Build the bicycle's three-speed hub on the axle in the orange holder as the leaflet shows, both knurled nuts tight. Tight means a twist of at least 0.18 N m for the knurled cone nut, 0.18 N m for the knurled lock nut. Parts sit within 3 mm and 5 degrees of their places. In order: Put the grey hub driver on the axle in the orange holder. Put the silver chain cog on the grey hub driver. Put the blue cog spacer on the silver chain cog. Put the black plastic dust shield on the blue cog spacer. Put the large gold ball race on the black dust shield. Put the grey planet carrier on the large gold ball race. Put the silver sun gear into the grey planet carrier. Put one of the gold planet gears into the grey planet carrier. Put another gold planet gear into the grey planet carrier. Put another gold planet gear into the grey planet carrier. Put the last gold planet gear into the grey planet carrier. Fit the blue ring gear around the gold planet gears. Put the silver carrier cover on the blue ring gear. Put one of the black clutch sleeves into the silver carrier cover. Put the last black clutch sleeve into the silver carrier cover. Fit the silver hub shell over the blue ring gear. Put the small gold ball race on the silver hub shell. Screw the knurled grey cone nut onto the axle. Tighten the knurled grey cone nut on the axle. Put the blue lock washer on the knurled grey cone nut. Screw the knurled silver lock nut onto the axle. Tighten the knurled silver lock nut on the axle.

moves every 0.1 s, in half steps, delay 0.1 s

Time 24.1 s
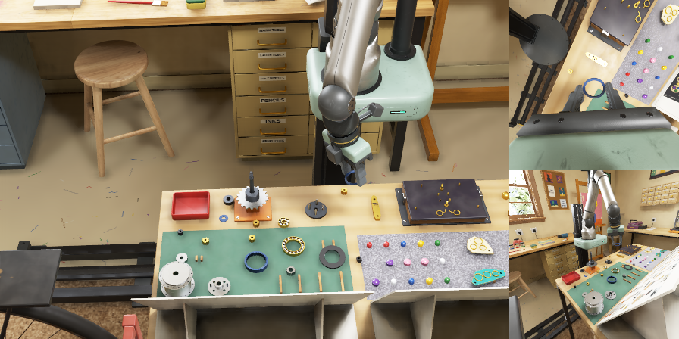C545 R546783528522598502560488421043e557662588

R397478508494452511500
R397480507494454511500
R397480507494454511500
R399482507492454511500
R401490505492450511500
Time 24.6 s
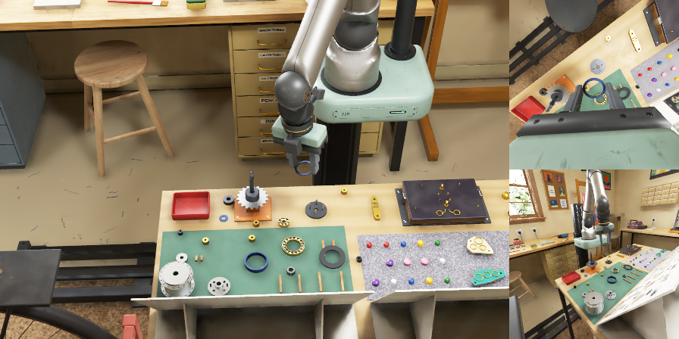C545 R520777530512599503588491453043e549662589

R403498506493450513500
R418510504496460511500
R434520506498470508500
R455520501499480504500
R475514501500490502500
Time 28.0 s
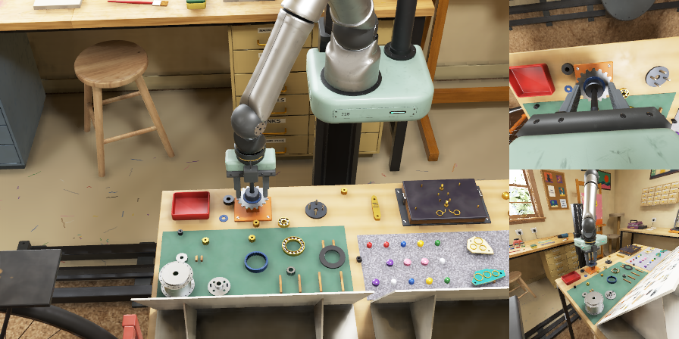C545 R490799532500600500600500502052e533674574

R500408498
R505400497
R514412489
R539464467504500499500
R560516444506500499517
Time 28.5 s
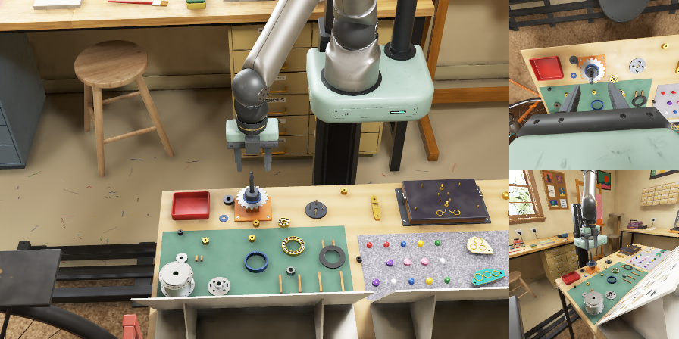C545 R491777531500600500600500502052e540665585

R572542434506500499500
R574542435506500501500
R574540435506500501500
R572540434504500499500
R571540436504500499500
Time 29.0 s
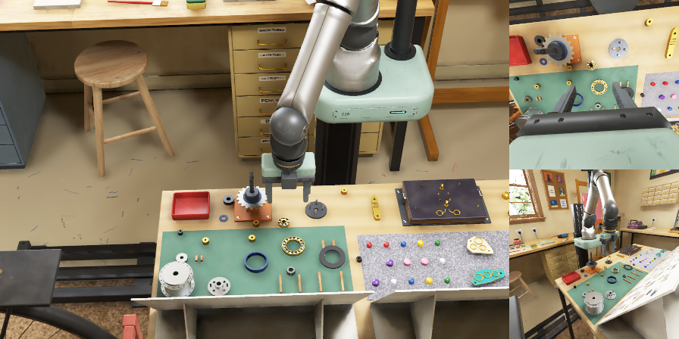C545 R512787512500600506600500502069e546672573

R573540437506500499500
R573542437506500499500
R567544440504500501500
R553548455504500501500
R536552472504500499500e522544461
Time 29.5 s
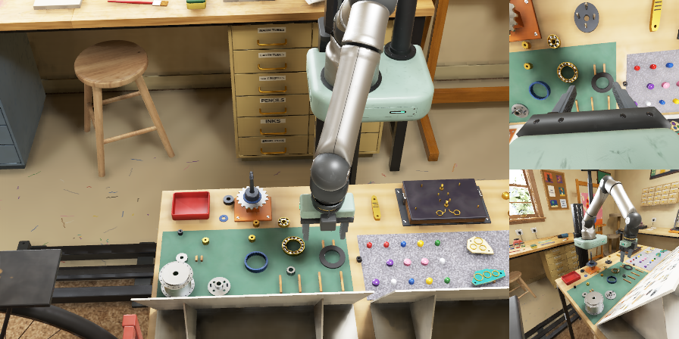C545 R532798495500599512600500502069e554684558

R516542489e513530474
R506528499e502514488
R502512502
hold
hold
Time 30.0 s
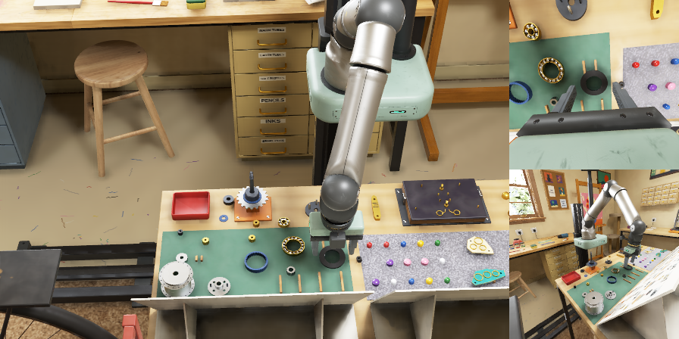C545 R535807493500599513600500502069e557691552

R498500500
hold
hold
hold
R500512502
R500524502
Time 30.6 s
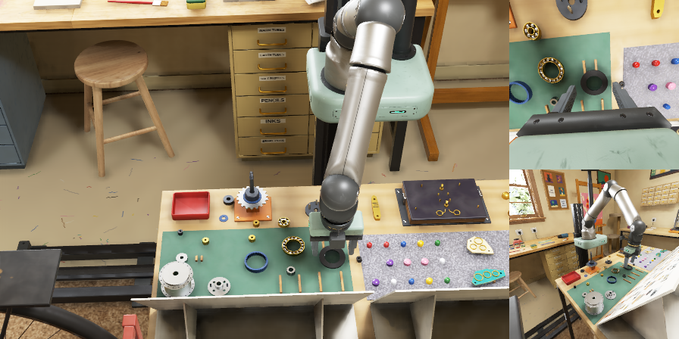C545 R535807493500599513600500502069e557691552

R500526502
R500520502
R500514502
R500508502
R500504502
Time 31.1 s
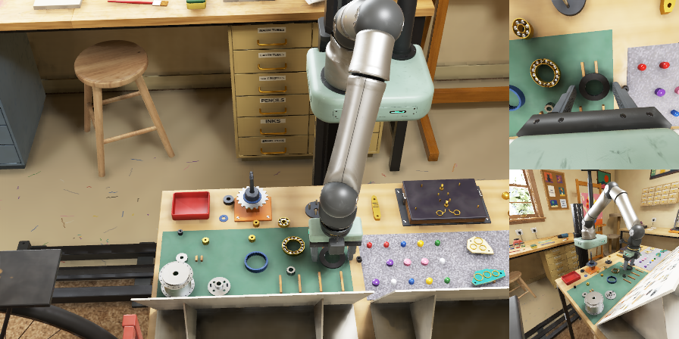C545 R535812494500599513600500502069e556694550

hold
hold
R500500500500500500484
hold
hold
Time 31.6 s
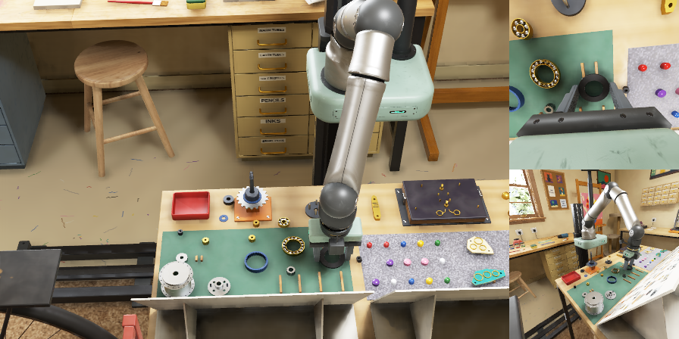C545 R535813494500599513600500502058e556694550

hold
R500500500500500500494
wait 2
R500482500
R500458500
R500430500
R495408503
R483402513
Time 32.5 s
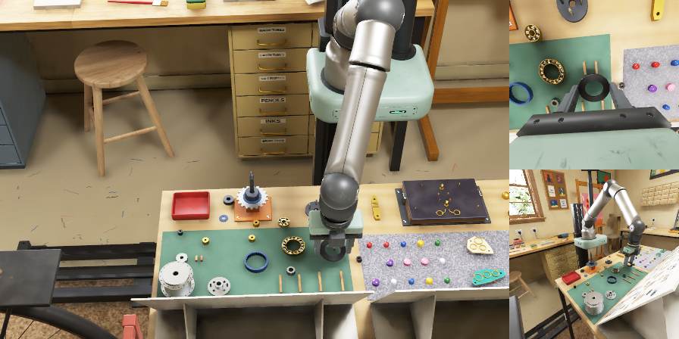C545 R535806494500599513600500502058e557689553

R468410526500500500500
R451430543496500501500
R436448555494500501500
R427464561494500499500
R425474563494500499500
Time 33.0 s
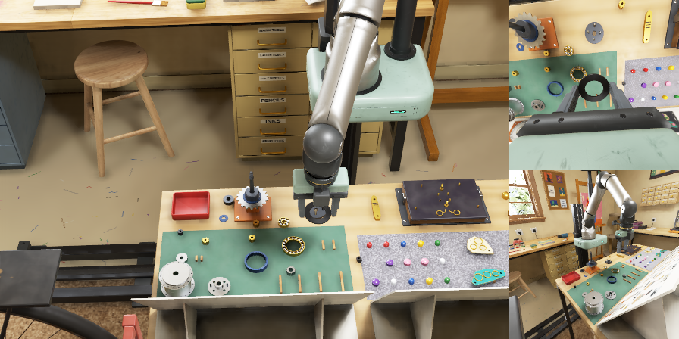C545 R524782503500600510600500502058e553675568

R424476565494500499500
R424476567494500501500
R422484566494500501500
R424492565494500501500
R434508555496500499500
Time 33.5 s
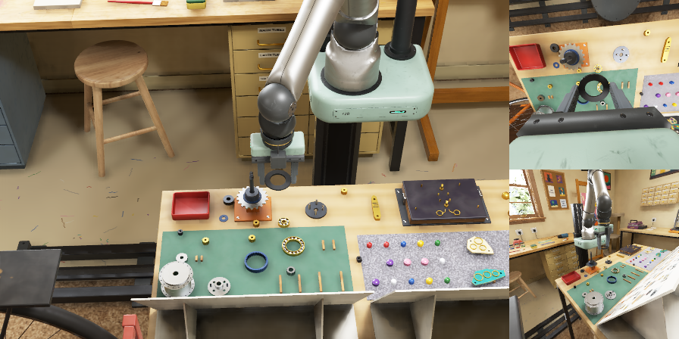C545 R503776521500600503600500502058e545666581

R449518543496500499500
R466520530
R480514517
R491508506
hold
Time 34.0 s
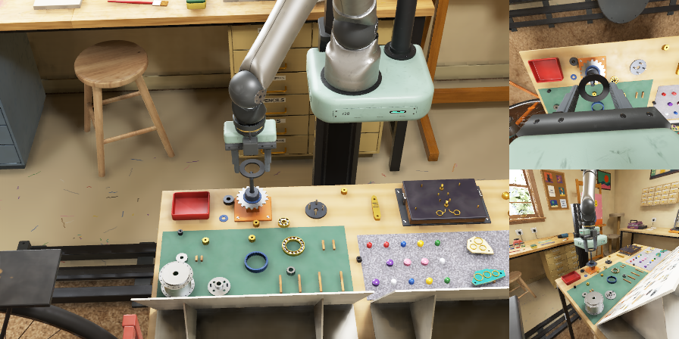C545 R490779532501600500600499502058e539666584

hold
hold
hold
R502518500498500498500
R502540500
R500562498500500498500
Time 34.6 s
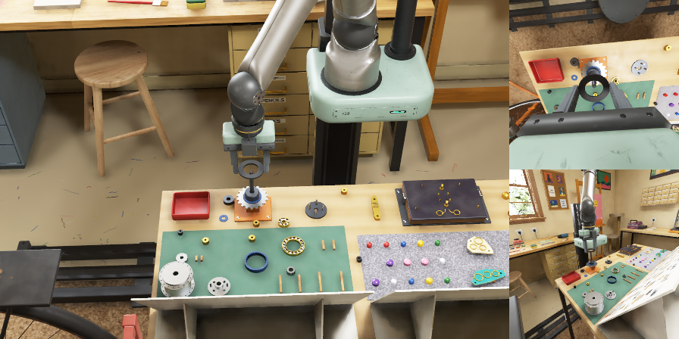C545 R490781532501600500600499502058e538666584

R500574498
R498566500
R500548502
R500534502e494516480
R500526500
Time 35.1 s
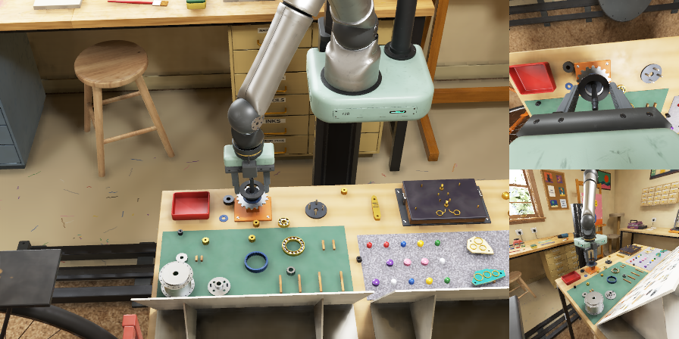C545 R490798532502600500600498502058e533673575

R500516498
R500510500
hold
hold
hold
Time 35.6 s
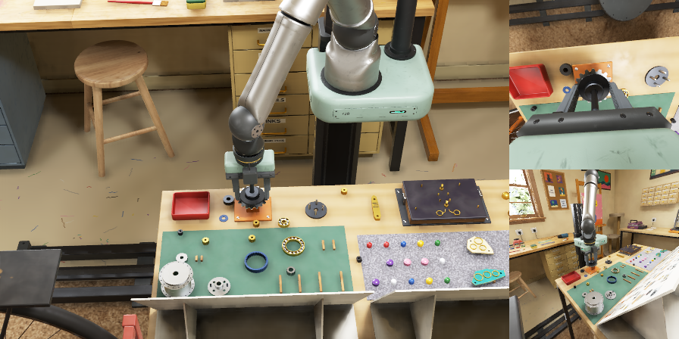C545 R490802532502600500600498502058e532675573

R500500500500500500510
R500500500500500500509
hold
hold
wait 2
R500480500
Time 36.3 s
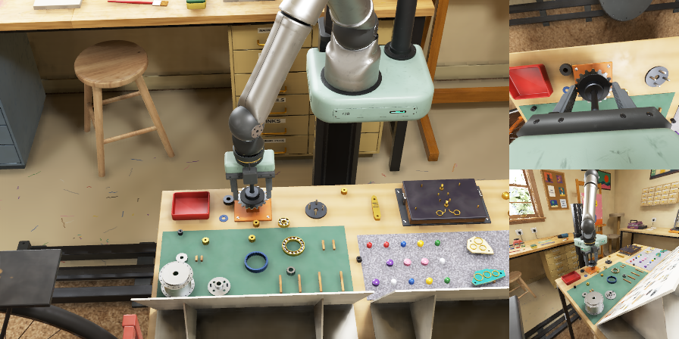C545 R490802532502600500600498502067e532675573

R500454500
R502424498
R506410491
R527438466
R548482440
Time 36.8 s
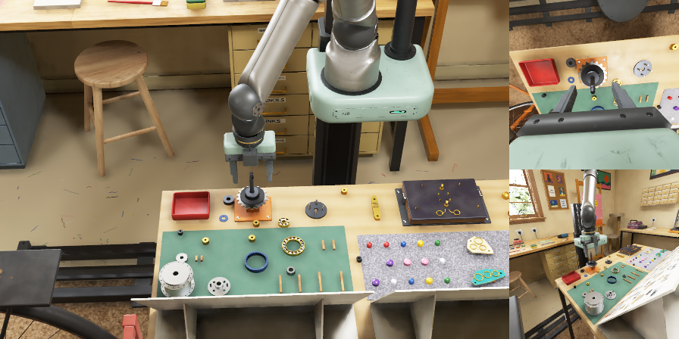C545 R491785530502600500600498502067e537669580

R560524424
R560546424500500502500
R560554424
R559556426500500502500
R546560442
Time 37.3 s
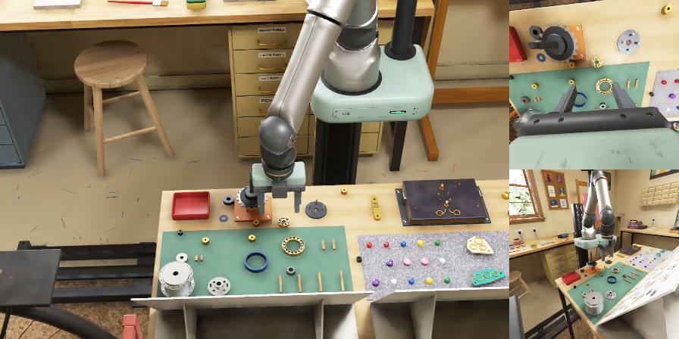C545 R507794510501600500600499502067e543675569

R530562461500500502495
R516548481
R508530491
R500514498
hold
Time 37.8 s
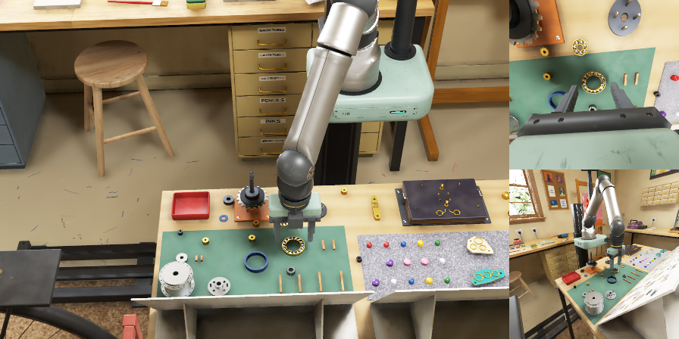C545 R514806502500600501600500502062e545684559

hold
hold
hold
R500514500
R500526500
R500528500
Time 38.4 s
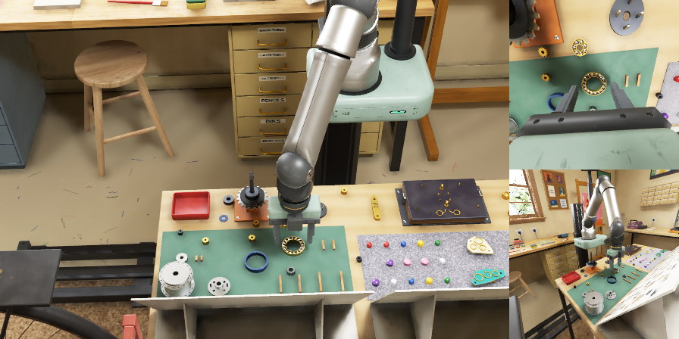C545 R513809502500600500600500502062e545685558

R500520500
R500514500
R500508500
R500504500
hold
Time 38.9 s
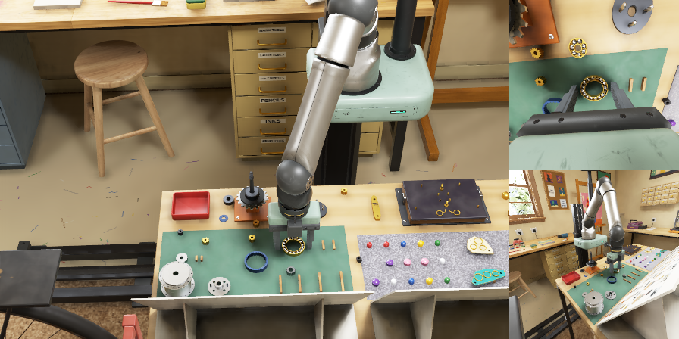C545 R513813502500600500600500502062e544688556

R500500500498500500484
hold
R500500500500500500500
hold
hold
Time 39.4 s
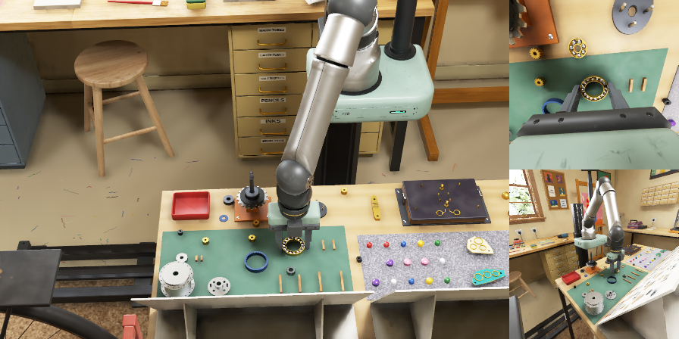C545 R513813502500600500600500502051e543688556

R500500500500500500494
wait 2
R500482500
R497462504e513480515
R489438514
R481420525
R468418541
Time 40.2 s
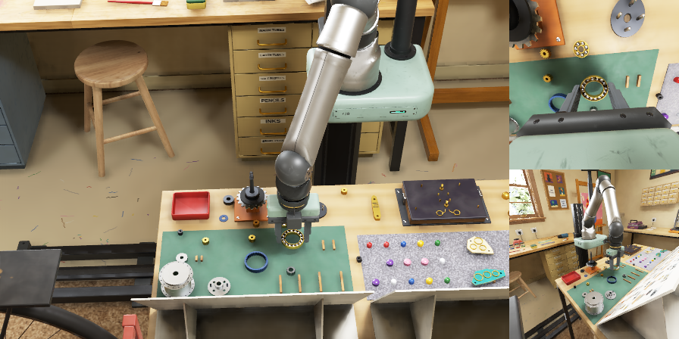C545 R512805503500600500600500502051e545683560

R460424549
R457428553
R457428555
R454436560
R451448562
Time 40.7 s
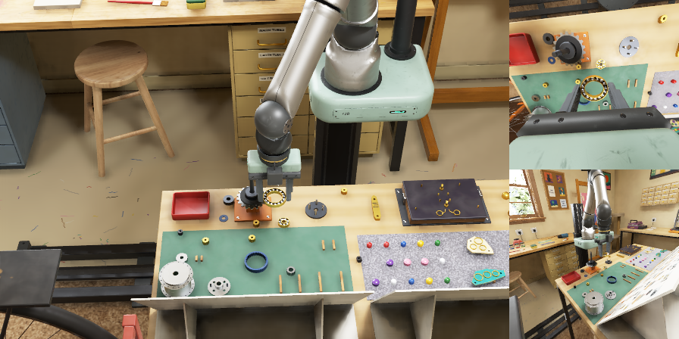C545 R502784517500600499600500502051e543670576

R456474557
R462500550
R473512534
R484510519
R494506509
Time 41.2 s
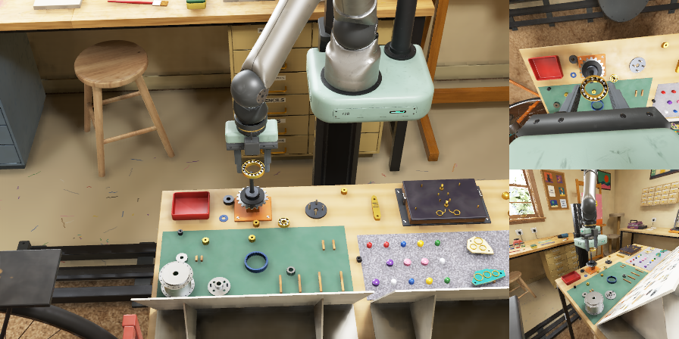C545 R491778531500600500600500502051e540665584

hold
hold
hold
hold
R500518500
R500538500
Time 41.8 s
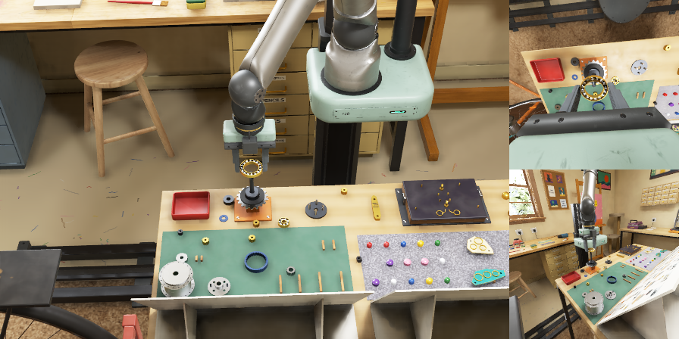C545 R490779532500600500600500502051e539665584

R500556500
R500568500
R498564500
R500550500
R502534502
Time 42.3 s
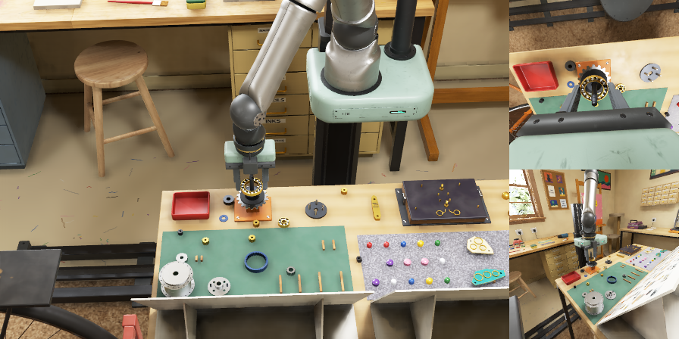C545 R490795532500600500600500502051e535671577

R500522500
R500514500
R500508500
R500504500
hold
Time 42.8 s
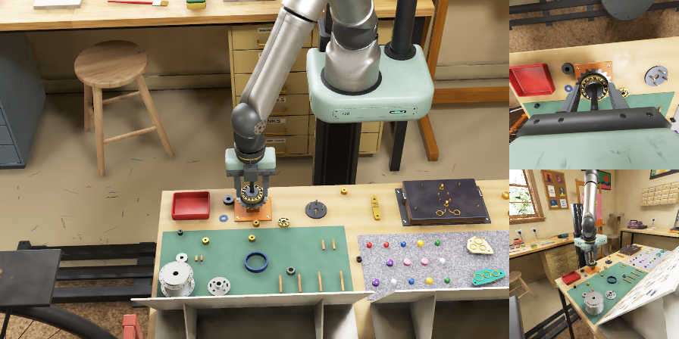C545 R490800532500600500600500502051e533674574

hold
R500502500500500500510
R500502500500500500509
hold
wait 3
R500480500
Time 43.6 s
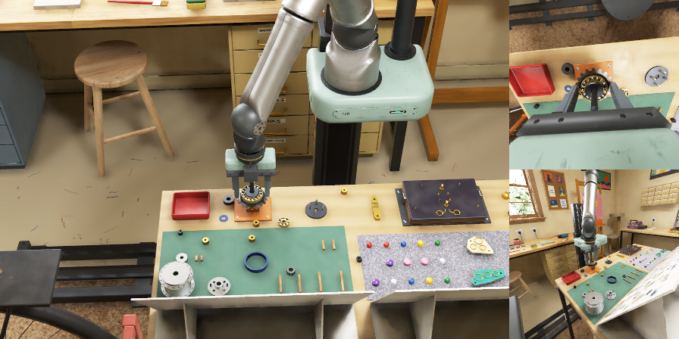C545 R490800532500600500600500502060e533674574

R500456500
R500428500
R502408500500498500500
R518406499500494500500
R541422498500486500500
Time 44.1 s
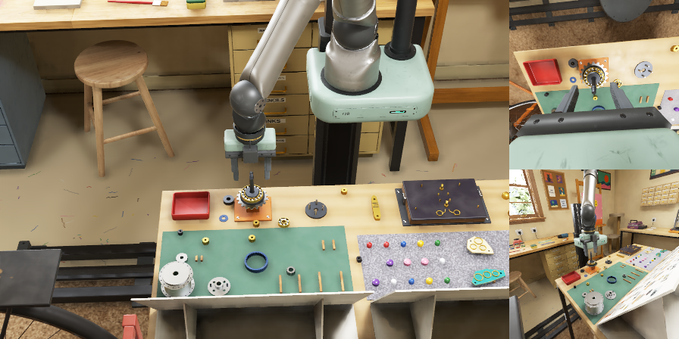C545 R491783532500600499600500503060e538667582

R568470497502476500500
R586520496502468500503
R591552495500464500500
R586560496500464500500
R584564496500462498500
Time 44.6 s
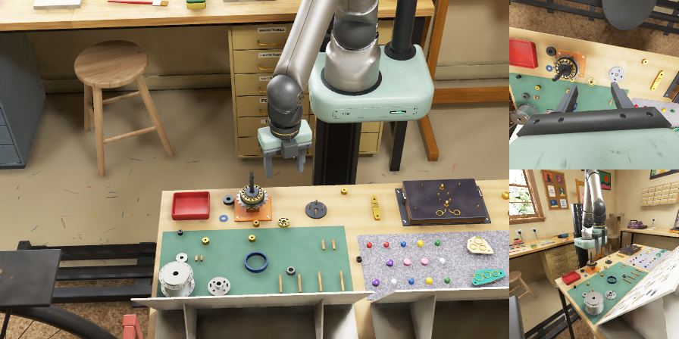C545 R509781531500600500596501526063e545663588

R580566495500462498500e517516467
R560566497500468500500
R539562499500476500500
R518546499500484500500
R506528501500490500500
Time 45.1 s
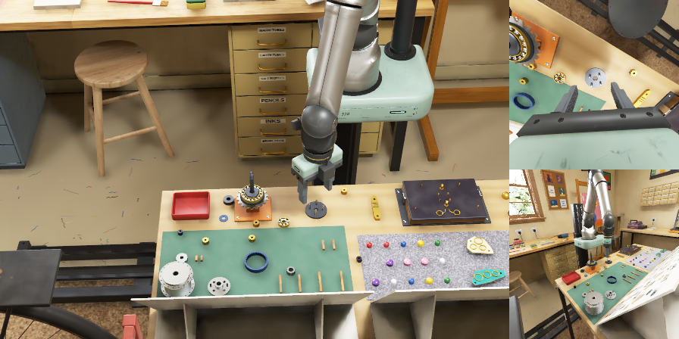C545 R528801530500600500583500556063e548667579

R502514500
hold
hold
hold
hold
R500520500
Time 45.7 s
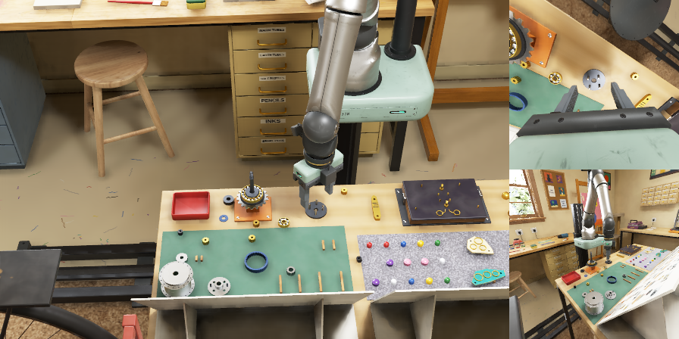C545 R528803530500600500581500559063e548669576

R500540500
R500544498
R500536500
R500524500
R500514500
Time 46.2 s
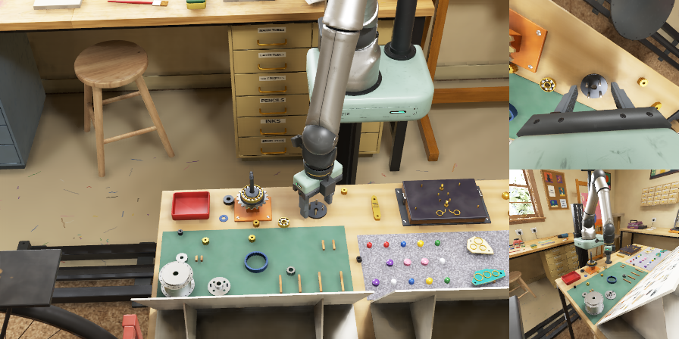C545 R528813530500600500581500559063e545674570

hold
hold
R500500500498500500484
hold
hold
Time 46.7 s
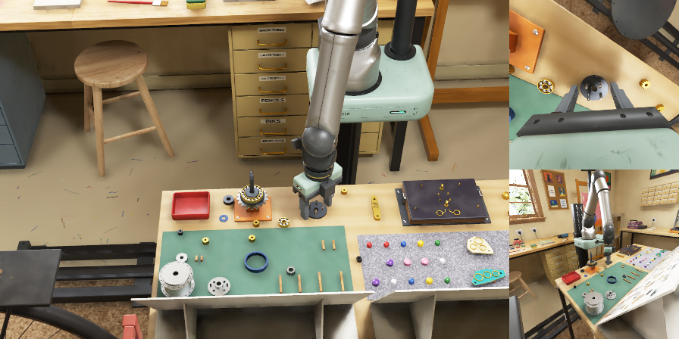C545 R528814530500600499581500559052e545675569

hold
hold
R500500500500500500493
R500500500500500500504
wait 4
R500482500
R496462499
R484436501500508500500
R467418502502516500500
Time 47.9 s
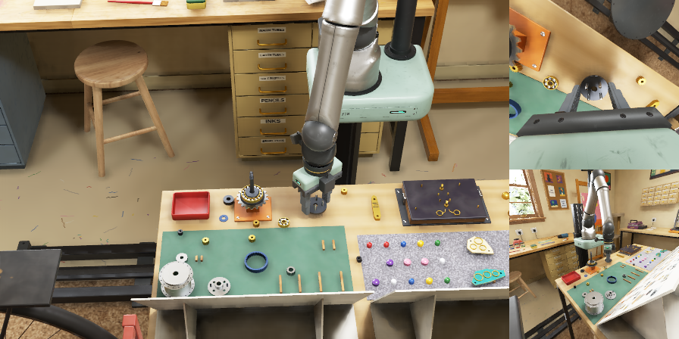C545 R528810530500600499581500559052e545672572

R449416502500524500500
R436424504500532500500
R430428503500536500500
R430428503500536500500
R424434504500540500500
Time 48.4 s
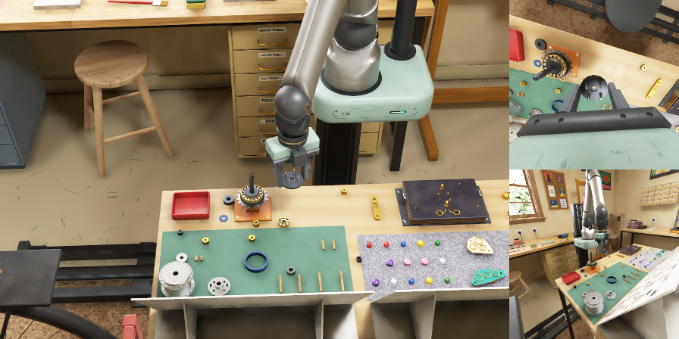C545 R513788531500600499593500537052e545664585

R420446503500542500500
R426474502500536500500
R436500502500526500500
R457512502500516500500
R475512503500508500500
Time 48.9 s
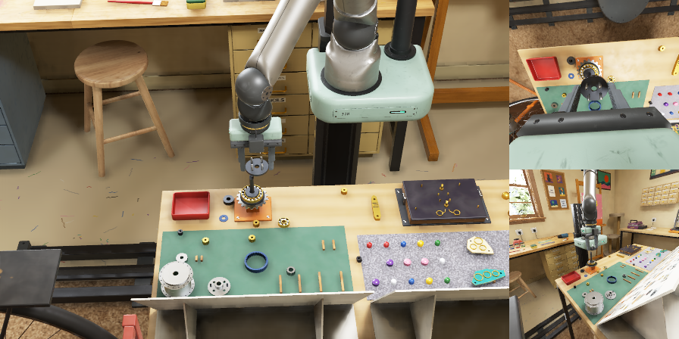C545 R492778532500600499600500502052e541664586

R490506500500504502500
R496502499
hold
hold
hold
R500508500
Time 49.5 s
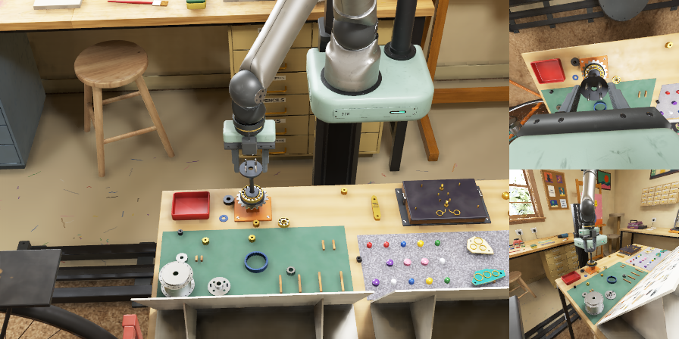C545 R490779532499600499600501499052e539665585

R500518500
R500526500
R500528500
R500530500
R500532500e496514477
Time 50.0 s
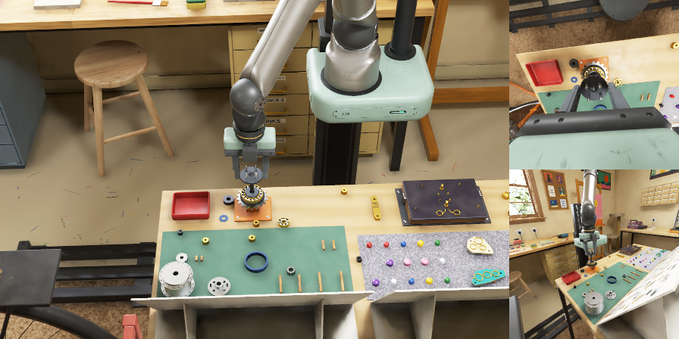C545 R490785532499600499600501499052e538667582

R500540500
R500546500
R500538500
R500524500
R500514500
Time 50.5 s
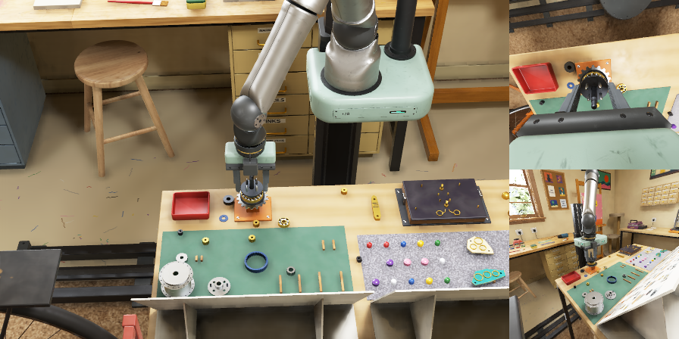C545 R490796532499600499600501499052e536672576

R500508500
R500504500
hold
hold
R500500500500500500510
R500500500500500500509
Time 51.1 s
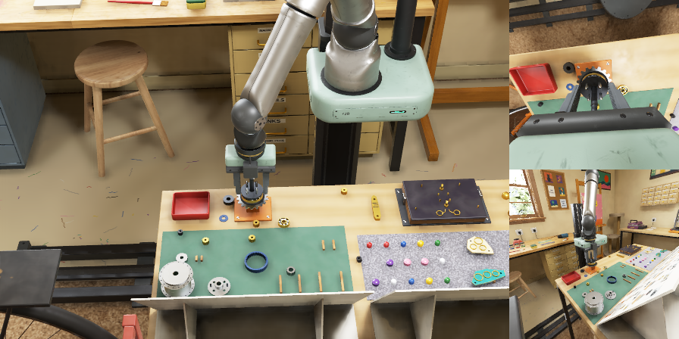C545 R490797532499600499600501499052e535673575

hold
hold
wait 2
R500484500
R500462500
R503436496
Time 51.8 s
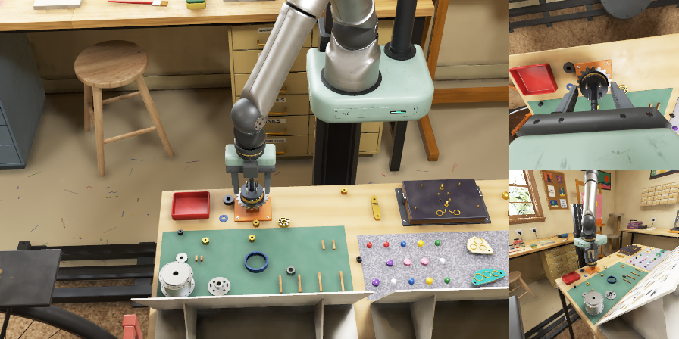C545 R490796532499600499600501499061e535672576

R507422487500496500500
R515444466502476500500
R525480444502456500500
R533512425500444498500
R536528417500440498500
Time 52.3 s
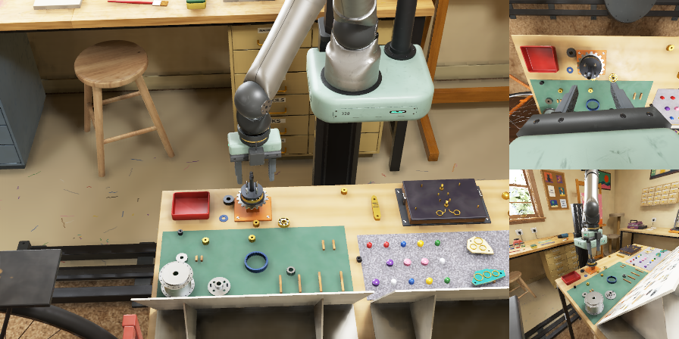C545 R493782524499600500599501517061e539668580

R537536415500440500500
R539538414500440500500
R539536416500440500500
R537536415498438500500
R535534425498436500500
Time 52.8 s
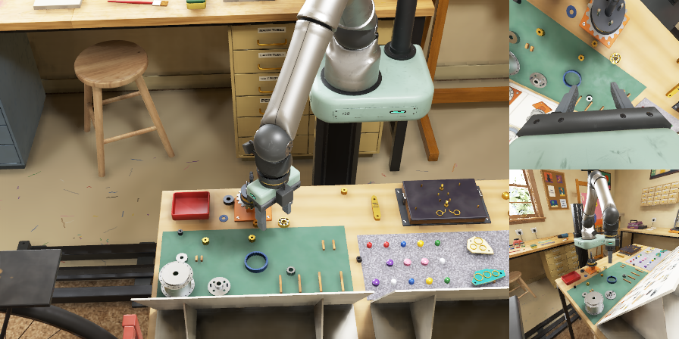C545 R504791501500600501573499569061e537679566

R529536436498438500500
R522542451498450500500
R515546466500466500466
R507538483500478502500
R501526494498486502500
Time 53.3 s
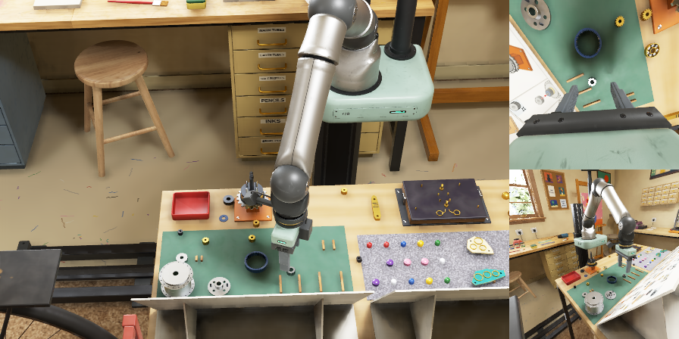C545 R511802485501600501530499595059e534691555

R500512500498494500500
hold
hold
hold
R500500500
hold
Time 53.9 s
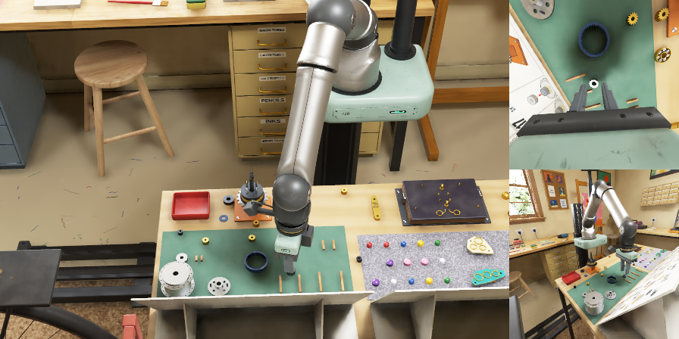C545 R511806484500600500524500597027e533693554

hold
R500512500
R500522500
R500524500
R500518500e506512489
R500512500e505508493
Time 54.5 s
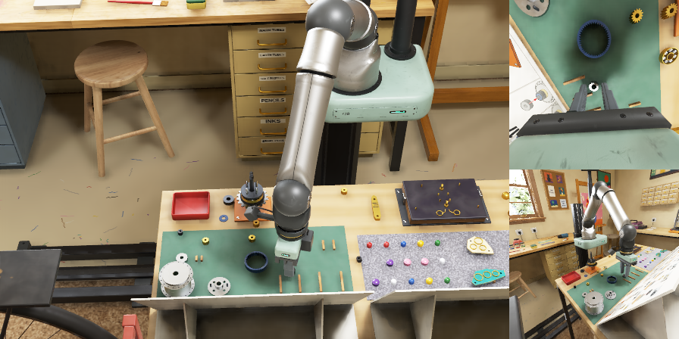C545 R511810485500600500524500597027e532695553

R500508498
R500504500
hold
R500500500500500500484
hold
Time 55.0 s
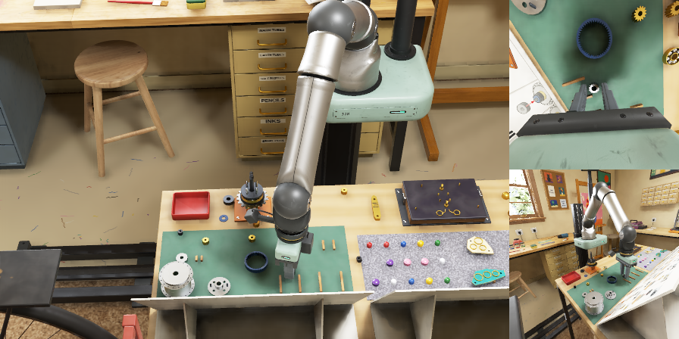C545 R511811484500600500524500597027e533696552

hold
hold
R500500500500500500494
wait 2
R500484500
R500462500
R500434502
R499414504
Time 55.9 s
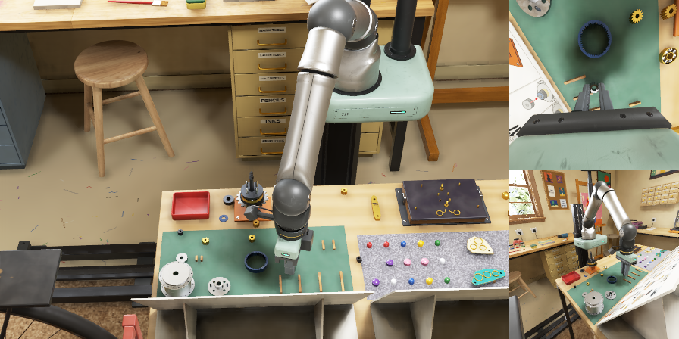C545 R511807484500600500524500597016e533694553

R493406515
R486410530502504500500
R478424549500528500500
R471442566500554500500
R467458577500562498500
